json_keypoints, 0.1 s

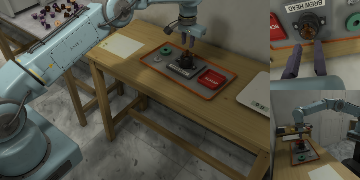R 766 -93 128, 0 1 -100, 7 100 1, 26. Base. Camera -9 -534 698, 53 50 -68, 65 -76 -6
{"arm": {"points": [765.4, -94.8, 248.2, 763.9, -116.1, 127.9, 767.2, -70.1, 128.5]}, "base": [0.0, 0.0, 0.000]}

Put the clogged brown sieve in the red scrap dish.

{"arm": {"points": [764.9, -97.4, 239.6, 762.1, -119.7, 119.5, 767.3, -74.0, 119.7]}, "base": [0.1, 0.2, 0.000]}
